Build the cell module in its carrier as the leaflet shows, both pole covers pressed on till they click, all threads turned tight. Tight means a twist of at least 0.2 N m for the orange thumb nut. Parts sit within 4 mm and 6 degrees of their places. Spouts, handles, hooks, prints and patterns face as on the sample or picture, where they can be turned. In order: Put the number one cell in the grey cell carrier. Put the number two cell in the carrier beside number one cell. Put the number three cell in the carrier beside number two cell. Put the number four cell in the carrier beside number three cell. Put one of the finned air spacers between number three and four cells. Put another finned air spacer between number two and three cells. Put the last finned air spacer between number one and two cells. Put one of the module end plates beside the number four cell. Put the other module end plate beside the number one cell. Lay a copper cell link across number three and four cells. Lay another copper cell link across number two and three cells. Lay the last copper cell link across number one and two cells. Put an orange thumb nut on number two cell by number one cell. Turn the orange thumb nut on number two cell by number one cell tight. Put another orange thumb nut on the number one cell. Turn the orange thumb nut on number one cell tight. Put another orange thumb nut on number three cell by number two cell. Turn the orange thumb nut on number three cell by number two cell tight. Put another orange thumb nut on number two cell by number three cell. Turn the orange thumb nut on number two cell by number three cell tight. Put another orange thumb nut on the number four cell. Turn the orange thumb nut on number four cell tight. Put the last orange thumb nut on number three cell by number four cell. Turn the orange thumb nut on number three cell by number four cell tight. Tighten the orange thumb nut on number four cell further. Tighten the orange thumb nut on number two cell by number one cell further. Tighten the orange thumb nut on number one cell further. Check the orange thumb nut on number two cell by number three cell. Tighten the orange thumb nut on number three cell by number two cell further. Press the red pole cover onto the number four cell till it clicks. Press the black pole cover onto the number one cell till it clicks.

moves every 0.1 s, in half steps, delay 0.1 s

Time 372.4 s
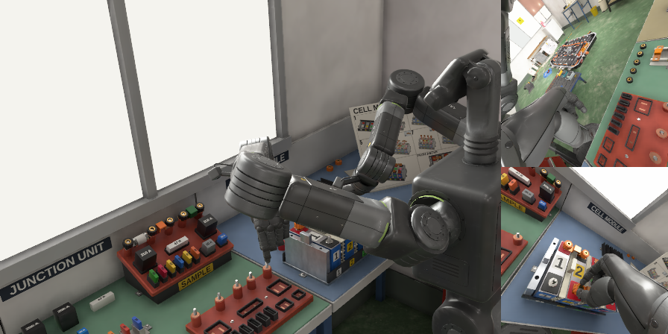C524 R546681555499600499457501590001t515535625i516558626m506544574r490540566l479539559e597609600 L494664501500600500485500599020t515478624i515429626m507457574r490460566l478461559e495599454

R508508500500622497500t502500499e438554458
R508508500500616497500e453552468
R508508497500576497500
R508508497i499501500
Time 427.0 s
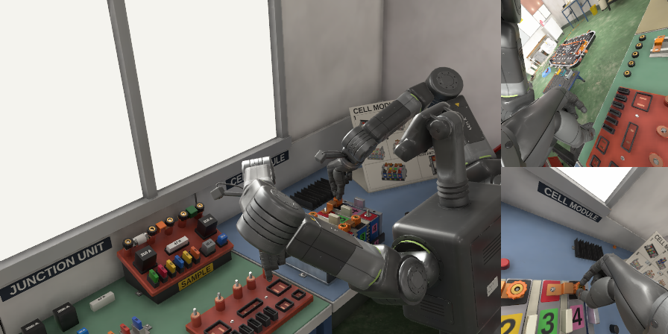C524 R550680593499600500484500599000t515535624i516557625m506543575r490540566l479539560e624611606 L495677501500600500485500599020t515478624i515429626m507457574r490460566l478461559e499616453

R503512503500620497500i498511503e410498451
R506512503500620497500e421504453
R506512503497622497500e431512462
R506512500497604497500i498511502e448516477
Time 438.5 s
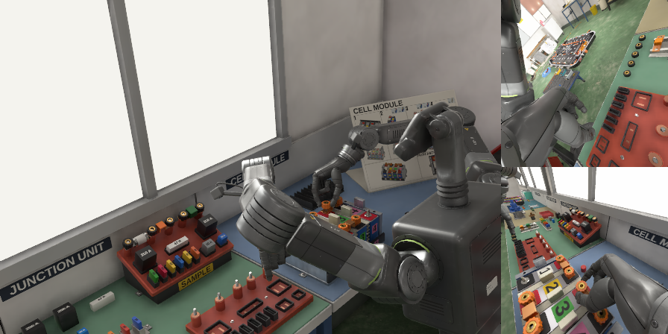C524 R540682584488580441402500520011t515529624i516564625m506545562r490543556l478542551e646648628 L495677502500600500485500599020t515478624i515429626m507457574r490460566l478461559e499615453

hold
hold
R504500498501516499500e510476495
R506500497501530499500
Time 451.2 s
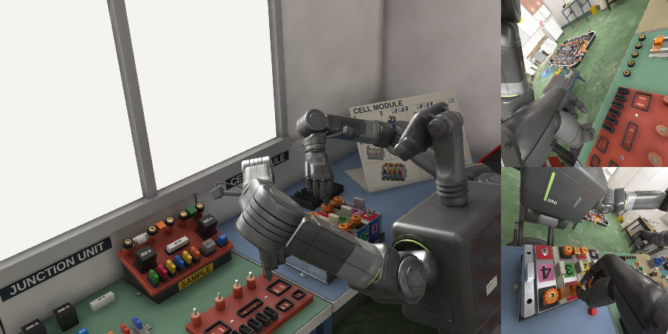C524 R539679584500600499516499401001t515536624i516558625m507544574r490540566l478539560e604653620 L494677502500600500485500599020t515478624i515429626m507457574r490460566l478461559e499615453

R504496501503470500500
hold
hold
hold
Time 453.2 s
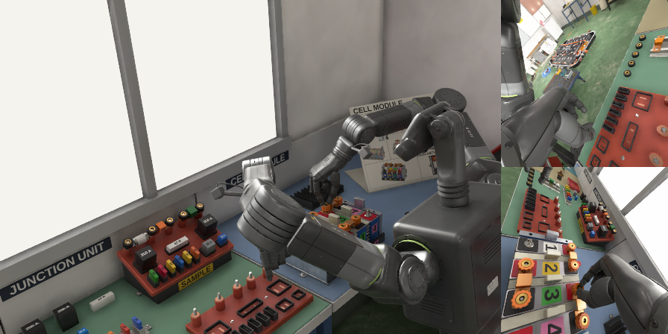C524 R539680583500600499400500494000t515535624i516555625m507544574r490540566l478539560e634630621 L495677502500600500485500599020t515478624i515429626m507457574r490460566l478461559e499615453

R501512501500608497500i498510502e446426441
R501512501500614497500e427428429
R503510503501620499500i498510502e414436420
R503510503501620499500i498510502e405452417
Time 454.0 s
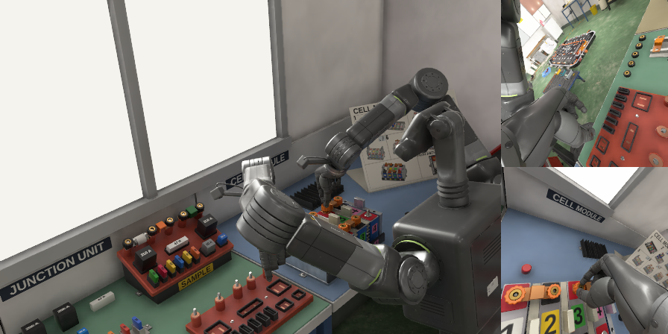C524 R539680583499600499492500600001t515535624i516558625m507544574r490540566l478539560e608608595 L495677501500600500485500599020t515478624i515429626m507457574r490460566l478461559e499615453

R504510501499622499500e424536474
R504510501499618499500e433564509
R504504501499584499500e456556519
R506498500
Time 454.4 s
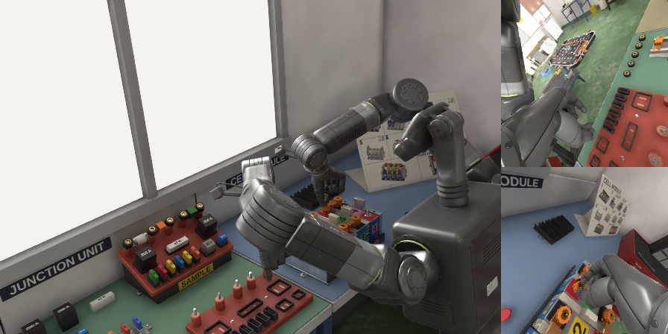C524 R539680583499600501568500574001t515536624i516560626m507544574r490540566l478539560e594613589 L494677501500600500485500599020t515478624i515429626m507457574r490460566l478461559e499615454

R506494500499476499500e511480488
R504492498500426500500i500498499e536454484
R504494498500398500500i501493498e552458502
R504498498500390500500i501493499
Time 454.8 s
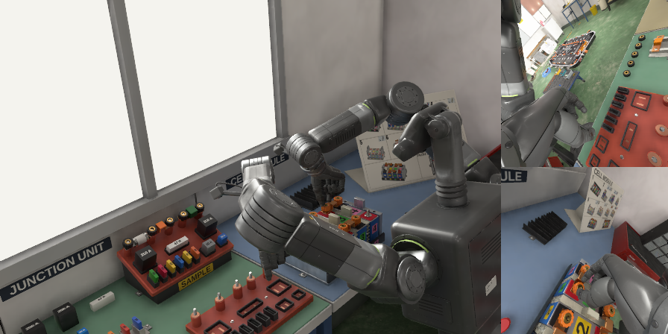C524 R539679584500600500563500578004t515536624i515565627m507544574r490540566l478539560e595612588 L494676502500600500485500599020t515478624i515429626m507457574r490460566l478461559e499615453

R503500503500392500500
R503498503499390501500
R503498500499392501500
R504498498500390500500
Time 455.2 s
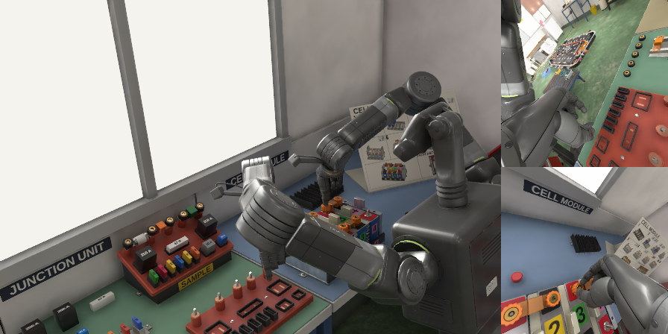C524 R539679584500600500492500600001t515535624i516559626m507544574r490540566l478539560e608610597 L494677502500600500485500599020t515478624i515429626m507457574r490460566l478461559e499615453

R504498498500390500500
R503498500500390500500e579554574
R501498501499392501500
R503498500499392501500
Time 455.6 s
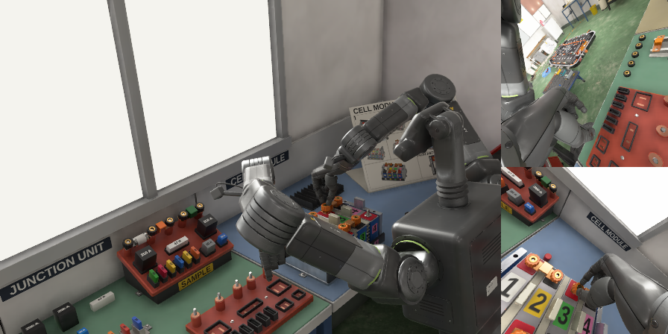C524 R539679583501600500425501566001t515535624i516559626m507544574r490540566l478539560e623619612 L495677502500600500485500599020t515478624i515429626m507457574r490460566l478461559e499615453

R504502501500396500500e549572550
R503500503500402500500
R501498501499404501500e514554526
R500498500499404501500
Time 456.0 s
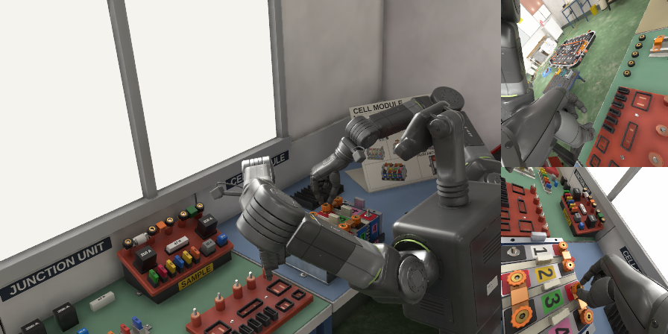C524 R540679584501600500400501501001t515535624i516559626m507544574r490540566l478539560e633632622 L495677502500600500485500599020t515478624i515429626m507457574r490460566l478461559e499615453

R500498500499400501500
R503500500500394500500
R503500500500390500500e432556504
R501500499501390501500
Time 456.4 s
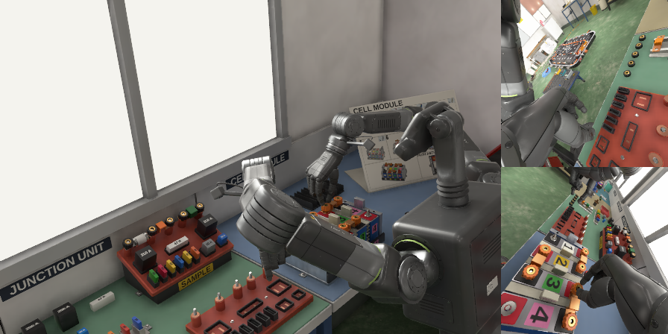C524 R540679584501600500422500437001t515536624i516559626m507544574r490540566l478539560e628644626 L495677502500600500485500599020t515478624i515429626m507457574r490460566l478461559e499615453

R501498499501388501500e410528481
R501498499500390500500
R501498499500390500500e399508460
R501500499500388500500
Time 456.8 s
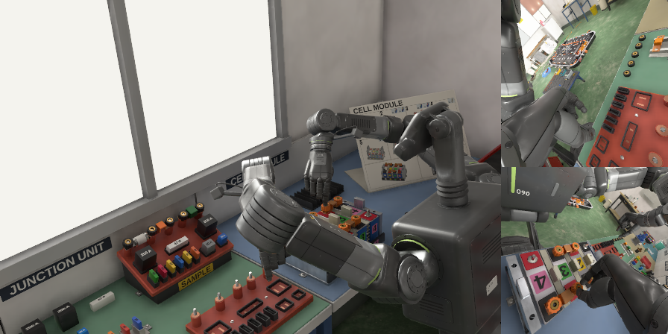C524 R540679584500600500487500401001t515536624i516559626m507544574r490540566l478539560e611651623 L495677502500600500485500599020t515478624i515429626m507457574r490460566l478461559e499615453

R503498500501400501500e420486452
R503498500503440500500
hold
hold
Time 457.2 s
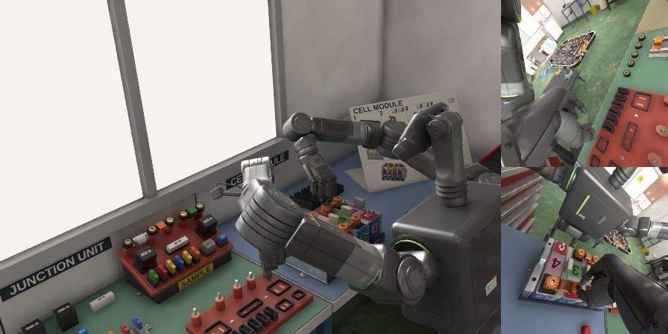C524 R539679583500600499549499413001t515536624i516559626m507544574r490540566l478539560e596650615 L494677501500600500485500599020t515478624i515429626m507457574r490460566l478461559e499615453

R504500501500500500500
hold
R501504499
R501512499501502501500
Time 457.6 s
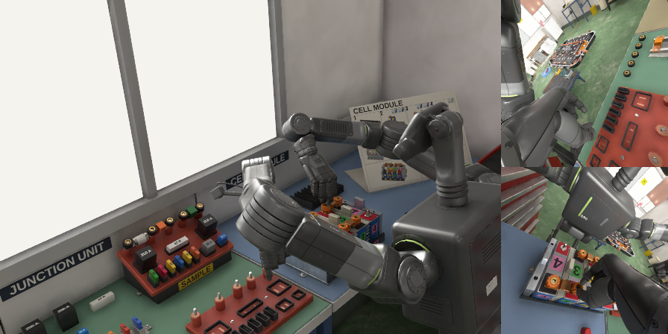C524 R540679584500600500550500413001t515536624i516559626m507544574r490540566l478539560e596650614 L495677502500600500485500599020t515478624i515429626m507457574r490460566l478461559e499615453

R503514500501534501500
R503510503501578501500e567502539
R502508504500610500500i500501500e593498549
R502508504500620500500e604492546
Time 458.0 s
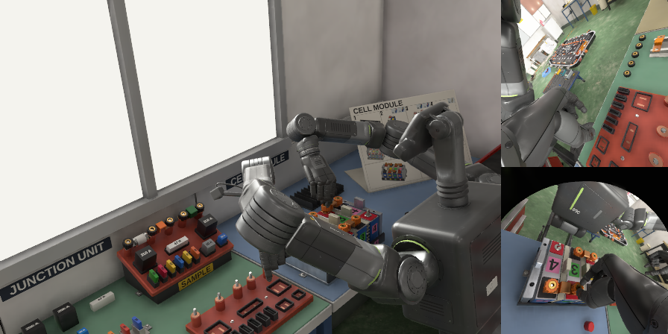C524 R539680583500600500528501404000t515535624i516557625m507544574r490540566l478539560e602651618 L495677501500600500485500599020t515478624i515429626m507457574r490460566l478461559e499615453

R503508503500622500500e607486537
R503508503500622500500i500502500e606472526
R504508501500616500500t501500500e594458512
R504508501500612500500e576440496
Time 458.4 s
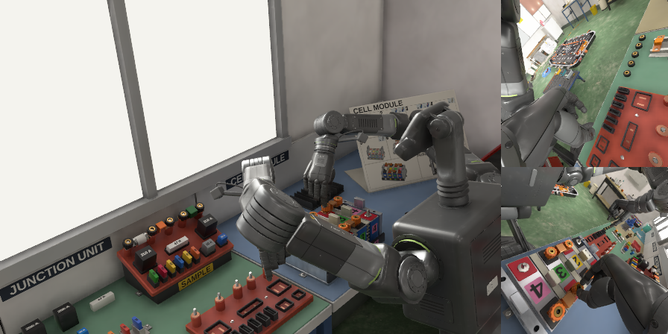C524 R539680584500600501449501414000t514535624i516558625m507544574r490540566l478539560e621647625 L495677502500600500485500599020t515478624i515429626m507457574r490460566l478461559e499615453

R503508500500604500500e559426483
R504508498499600501500t502505499i500497499r500500499l501500499e541420472
R504508498499594501500t502510497i501493498m500500497r500500497l501501497e521422465
R504506498500594500500t503513496i502490497
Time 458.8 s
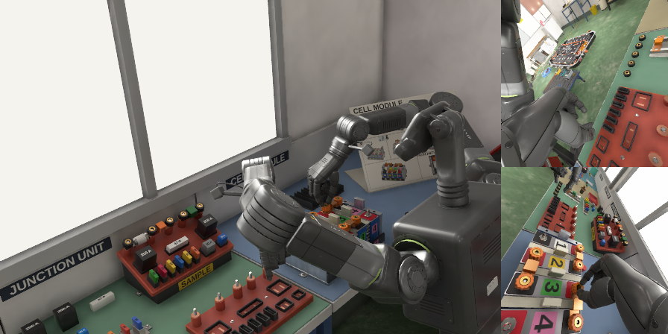C524 R539680584500600500405500470001t514535624i516558625m507544574r490540566l479539559e634633622 L495677502500600500485500599020t515478624i515429626m507457574r490460566l478461559e499615453

R504506498501596499500m500500497r500500497l501500497
R503508497501600499500m500500497r500500497l500500498
R503508497500610500500t503511497i500491497m500500497r500500497l500500498e441422428
R503508497500616500500t503510497i500492497m500500497r500500497l500500498e423426415
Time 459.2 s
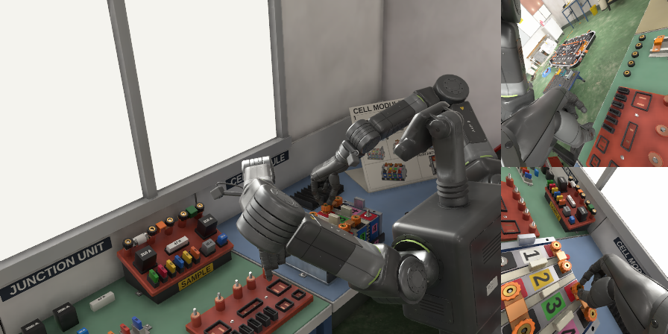C524 R539680584500600500406500534000t512536624i517557625m507544570r490540562l479539556e631618613 L495677502500600500485500599020t515478624i515429626m507457574r490460566l478461559e499615453

R503508497500620500500t504509498i501493498m500500497r500500497l500501498e410438408
R501506499501622499500t504508498i501494498m500500497l500501498e400476432
R501506499499622499500t504507498i501495498m500500497r499501498l500501498e397506450
R501508499499622499500t503506499i500496499l500501499
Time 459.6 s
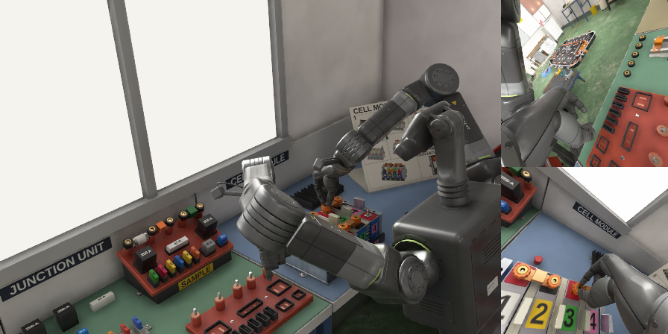C524 R540680584500600500459500591000t512536624i516558625m507544566r491540559l479540553e616606597 L495676501500600500485500599020t515478624i515429626m507457574r490460566l478461559e499615453

R501508499500622500500t503505499r500502499
R500506497501622499500t504507498i501495498r500502500
R500506497500620500500t504505498i501496498e426550490
R501504499500604500500t503504499i500496499m500500501l500500501e442566520
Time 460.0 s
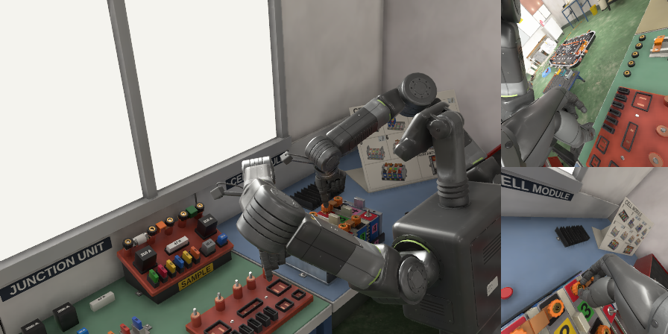C524 R540680584500600500540500592000t512537624i516559625m507544564r490542557l478541552e599609588 L495677501500600500485500599020t515478624i515429626m507457574r490460566l478461559e499615453

R501496501497562500500t503505498i501493498r500500501
R503490500499506501500t503509497i502488497r499500500e497502500
R501490499499446501500t503511496i502488496m500500499r500500499l500500499e529456477
R503492500501402501500i502487496r500501498e550448489
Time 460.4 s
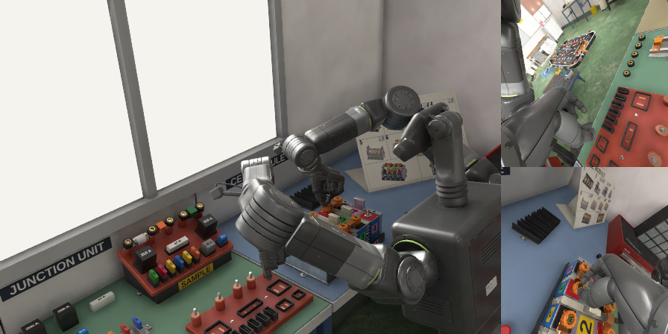C524 R539680584500600500576500566000t514539623i516560625m507544565r490542558l478541553e592617590 L494677502500600500485500599020t515478624i515429626m507457574r490460566l478461559e499615453

R506496500500384500500t500493503i499505502m499499506r500499505l501498504
R504498501500380500500i499505502r500498506
R503498503499382501500m500500506
R501500501499382501500t500497500r500500502l500500502
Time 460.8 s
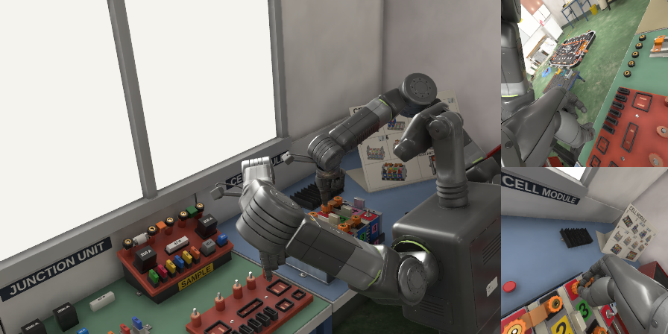C524 R539679583500600500512500599000t515538624i516557625m506543569r490541562l479539556e604610593 L495677501500600500485500599020t515478624i515429626m507457574r490460566l478461559e499615453

R503498500500382500500m500500502r500500502l500500502
R504498498500382500500m500500502r500500502e586546578
R504498498500384500500m500500502r500500502l500500502
R503498500499386501500m500500502e576568568
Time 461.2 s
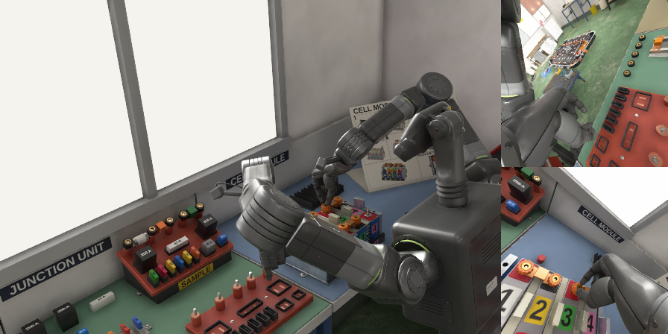C524 R539679584501600500436500576001t515535624i516558626m506543572r490541564l478539558e620616609 L495677502500600500485500599020t515478624i515429626m507457574r490460566l478461559e499615453

R501498501499390501500
R501500501499396501500r500499501
R501500501500400500500l501500500e525564536
R501500501500402500500
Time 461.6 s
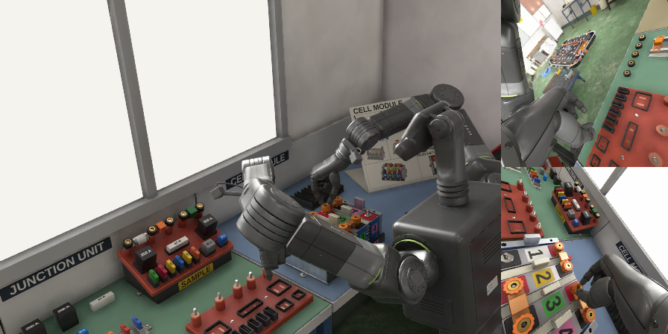C524 R540679583500600500401500510001t515535624i516558626m506543574r490541566l478539559e632630621 L495677502500600500485500599020t515478624i515429626m507457574r490460566l478461559e499615453

R501498501499404501500e487556521
R503500500499400499500
R503498500500394500500
R501500499500388500500
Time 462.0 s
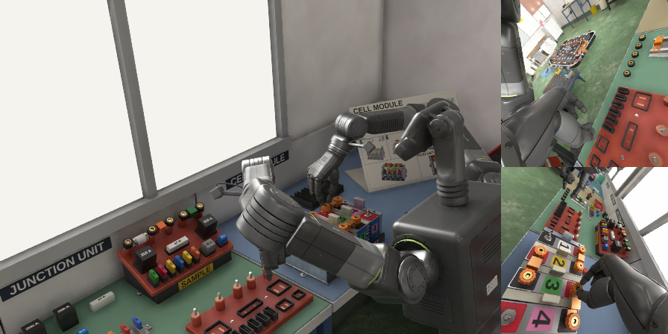C524 R540679584500600500416500446001t515535624i516558626m506543574r490540566l479539559e630641625 L495676502500600500485500599020t515478624i515429626m507457574r490460566l478461559e499615453

R501500499499384501500e412540488
R501498499500380500500
R501498499501380501500
R501498499501380501500e396504452
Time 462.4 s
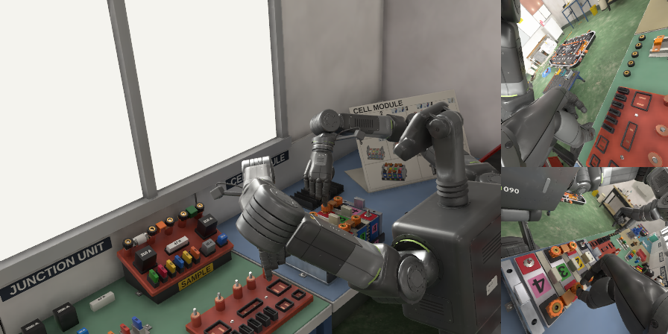C524 R540679584500600500479500402001t515535624i516558626m506543574r490540566l479539559e614650623 L494677502500600500485500599020t515478624i515429626m507457574r490460566l478461559e499615453

R501500499500394500500
R503498500501436499500
hold
R506498503503496500500
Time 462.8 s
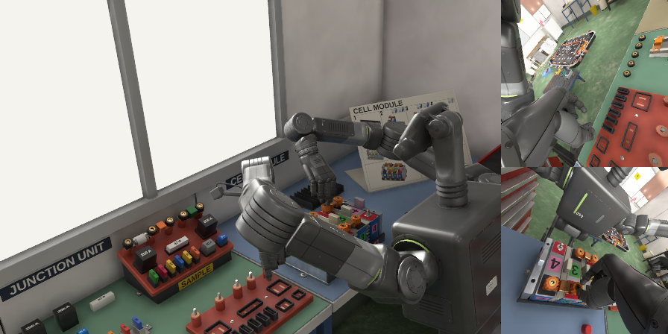C524 R539679583500600499546499411001t515535624i516558626m506543574r490540566l479539559e597652615 L494677501500600500485500599020t515478624i515429626m507457574r490460566l478461559e499615453

hold
hold
R501508499
R501514499501508501500
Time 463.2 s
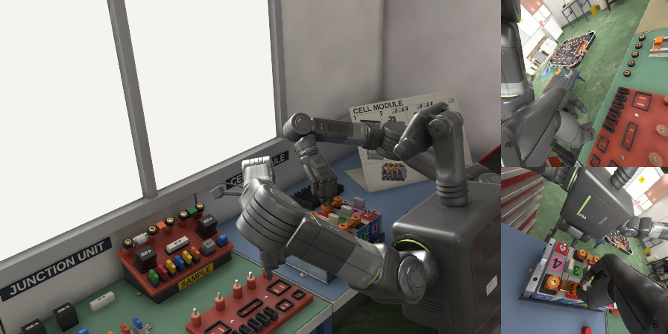C524 R540679584500600500547500412001t515535624i516558626m506543574r490540566l479539559e596651615 L495677502500600500485500599020t515478624i515429626m507457574r490460566l478461559e499615453

R503514500501548501500
R503508503503590500500e573502542
R502508504500616500500e599494549
R502508504500622500500e609490544
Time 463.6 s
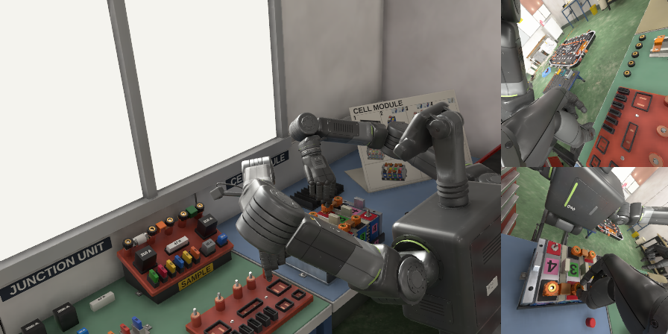C524 R539680583500600501520501402001t515535624i516557625m506543574r490540566l479539559e603652619 L495677501500600500485500599020t515478624i515429626m507457574r490460566l478461559e499615453

R502508504500622500500e605480533
R503508503500620500500t500501501e596466519
R503508503500616500500i499502501e585452507
R504508501500610500500e570438494
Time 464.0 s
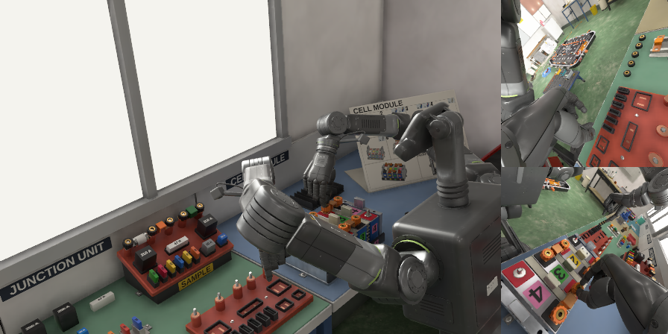C524 R539680583501600501441501419000t515535624i516557625m506543574r490540566l479539559e623647626 L495677502500600500485500599020t515478624i515429626m507457574r490460566l478461559e499616453

R504508501500602500500e551426482
R503508500500598500500e528422472
R503508500500598500500e510422466
R504508498500600500500t501500499i499503500e489424458
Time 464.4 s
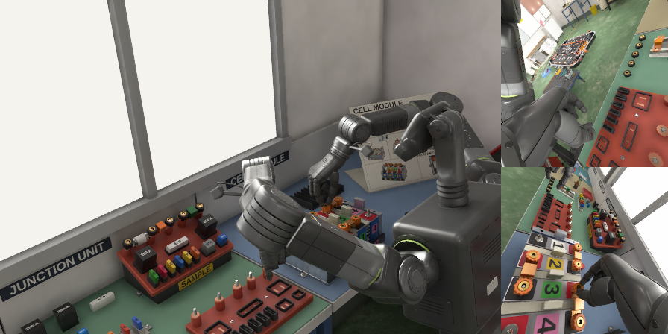C524 R539680584501600500403501477000t514536625i516557626m506543574r490540566l479539559e634633622 L495676502500600500485500599020t515478624i515429626m507457574r490460566l478461559e499615453

R504508498500600500500t502500499e469426451
R503508500499606499500e447426439
R503508500500614497500t503500500e428426427
R503508500501622499500e412434415
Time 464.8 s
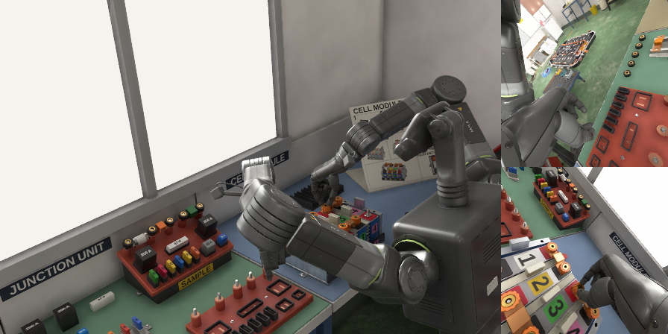C524 R539680584500600499410501544000t514535624i516558625m506543574r490540566l479539559e629618613 L495677502500600500485500599020t515478624i515429626m507457574r490460566l478461559e499615453

R503508500501622499500e406452416
R503508500501622499500e404476427
R504508498500620497500e406492434
R504508498500620497500e412504439
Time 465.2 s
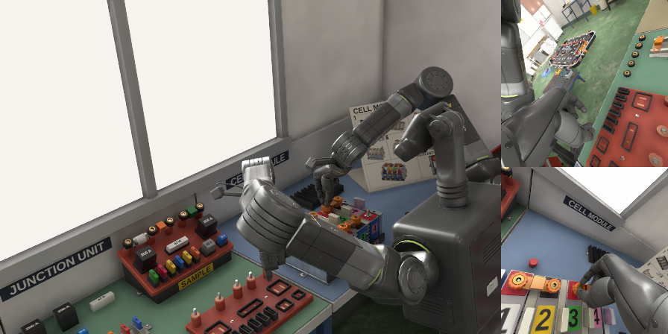C524 R539680584499600499472501596001t515535624i516558625m506543574r490540566l479539559e612608598 L495677501500600500485500599020t515478624i515429626m507457574r490460566l478461559e499615453

R504508498499622499500i499502501e419512446
R504508498500620500500e426536474
R503508497500618500500e433566512
R504502498499584499500t499500500i500501501e455562526
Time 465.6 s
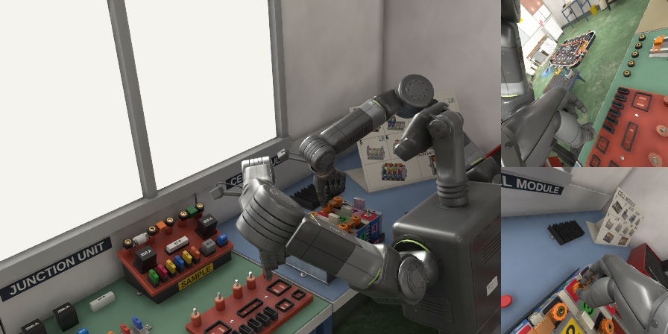C524 R539680584499600500552501585001t516536624i516560626m506543574r490540566l479539559e597610588 L494677501500600500485500599020t515478624i515429626m507457574r490460566l478461559e499615453

R504494498
R506492497499476499500i500499500e512476484
R506492497500426500500e537448477
R504494498500398500500e552452496
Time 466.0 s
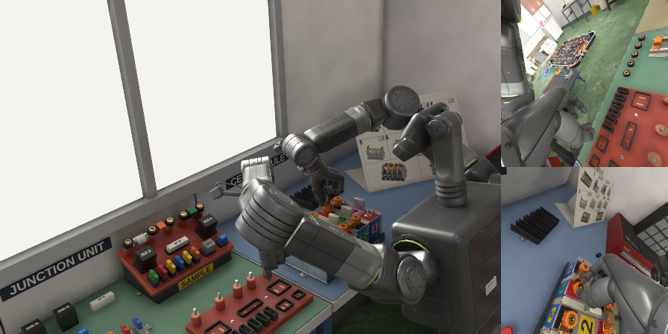C524 R539680584500600499575501566001t516536624i516560626m506543574r490540566l479539559e592616590 L494677502500600500485500599020t515478624i515429626m507457574r490460566l478461559e499615453

R504498501499390501500i500499499
R503500503499390501500e561502558
R503498503499390501500
R501498501500390500500
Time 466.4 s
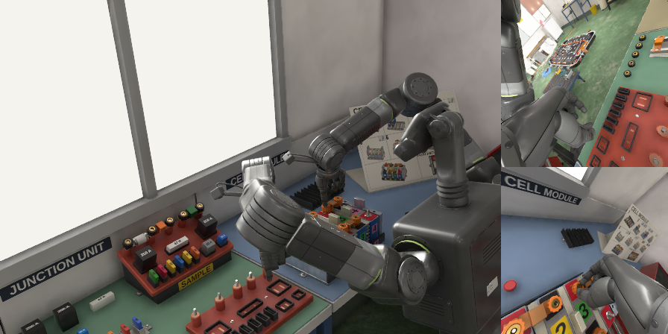C524 R540680584500600499512501599000t515536624i516558625m506543574r490540566l479539559e604610594 L495677501500600500485500599020t515478624i515429626m507457574r490460566l478461559e499615453

R501498499500390500500e577526567
R503498497499392501500
R504498498499392501500
R504498501499390501500e576564568
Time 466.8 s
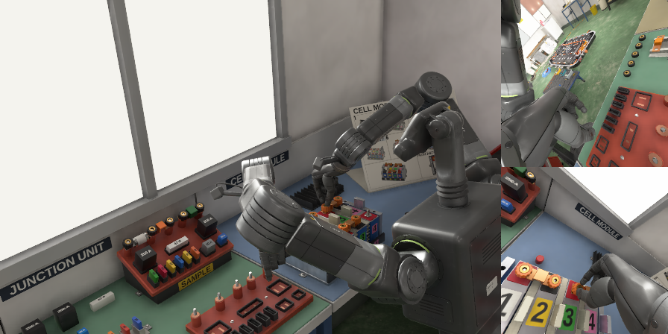C524 R539680583501600499440501580000t515536624i516558625m506543574r490540566l479539559e619615608 L494677502500600500485500599020t515478624i515429626m507457574r490460566l478461559e499615453

R503500503499390501500
R501498501499396501500
R501498501499402501500e532566539
R503498500500406500500e514552526
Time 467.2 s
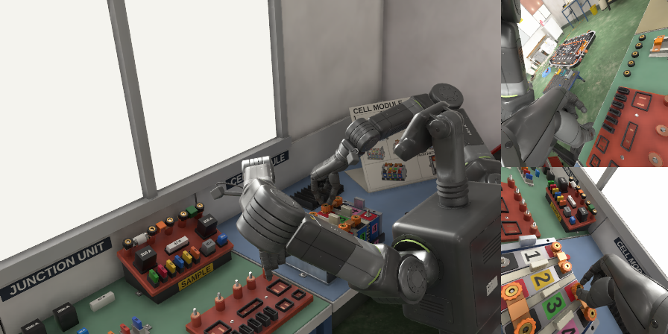C524 R540679584501600499402501517000t515536624i516558625m506543574r490540566l479539559e632629620 L495677502500600500485500599020t515478624i515429626m507457574r490460566l478461559e499615453

R503498500500404500500
R501500499500400500500
R500500500499394501500e453562514
R500500500499392501500
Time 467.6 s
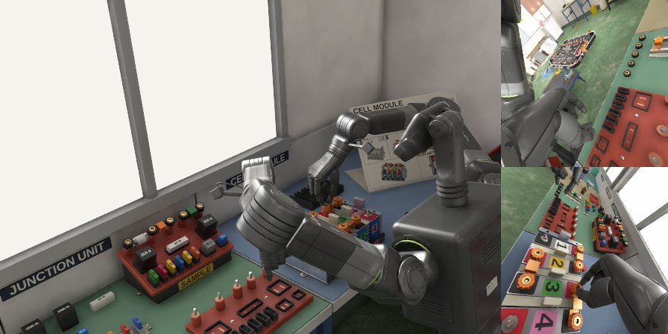C524 R540679584502600500412501453000t515536624i516558625m506543574r490540566l479539559e631641625 L495677502500600500485500599020t515478624i515429626m507457574r490460566l478461559e499616453

R503498500499390501500
R503500497500390500500e408536482
R501500499501388501500
R501498499501390501500e403508461
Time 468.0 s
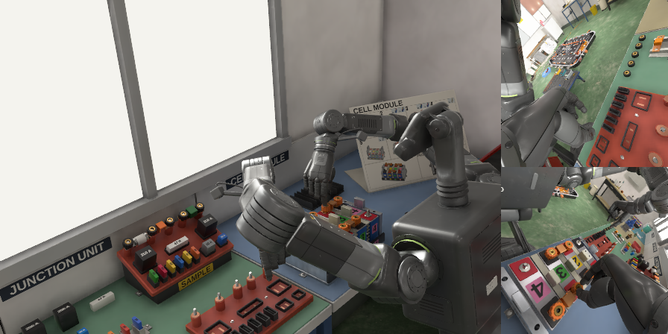C524 R540680584501600500468500405000t515536624i516558625m506543574r490540566l479539559e616650624 L495677502500600500485500599020t515478624i515429626m507457574r490460566l478461559e499615453

R503498500501390501500
R503498500500402500500e424486453
R503498500501440499500
hold
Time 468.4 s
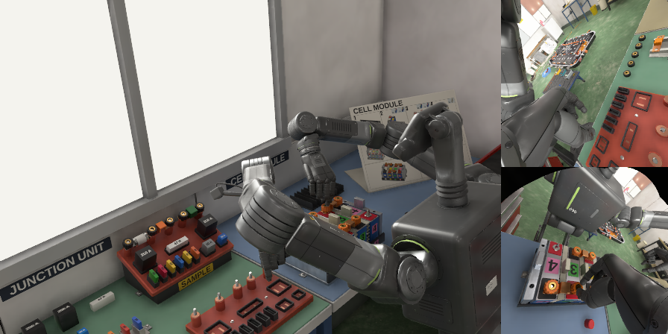C524 R539680584500600499540499408000t515536624i516558625m506543574r490540566l479539559e598651616 L494677502500600500485500599020t515478624i515429626m507457574r490460566l478461559e499615453

hold
R504500501501500501500
hold
R501498499
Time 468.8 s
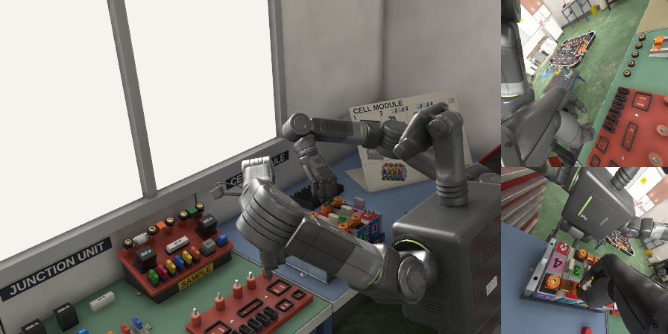C524 R540679584500600500549500413000t515536624i516558625m506543574r490540566l479539559e596650615 L495677502500600500485500599020t515478624i515429626m507457574r490460566l478461559e499615453

R501498499
R503504500
R503514500500502500500
R503514500500534500500
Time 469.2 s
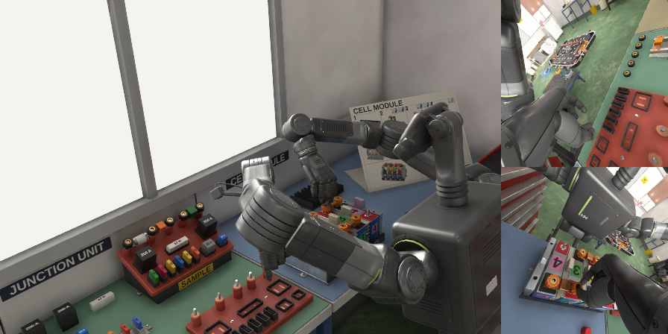C524 R539680584500600500549500413000t515536624i516558625m506543574r490540566l479539559e596650615 L494677502500600500485500599020t515478624i515429626m507457574r490460566l478461559e499615453

R501510501500578500500e563504538
R502510504500610500500e593498549
R502510504500620500500i500502501e604492546
R502510504501622501500t500501500e607484537
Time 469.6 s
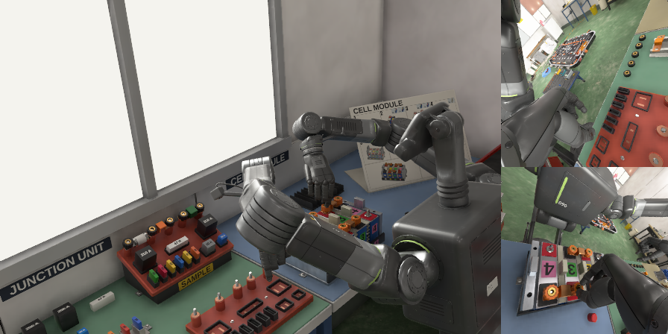C524 R539680583500600500508500400000t515535624i516557625m506543574r490540566l479539559e606650620 L495677501500600500485500599020t515478624i515429626m507457574r490460566l478461559e499615453

R503510503500622500500e606472526
R503508503500618500500i499502501e594460512
R504508501500610500500e576442496
R503508500500604500500e557424481
